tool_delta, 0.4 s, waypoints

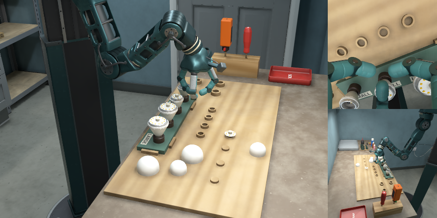R 84 536 1086, 0 100 0, -96 0 -29, 21, tips 0 -19 136, 16 9 136, -16 9 136. Base. Camera 642, -1 47 88, 100 3 0

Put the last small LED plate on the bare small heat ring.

R601435546500501519499t500500500i499500500m500500500 B500500500
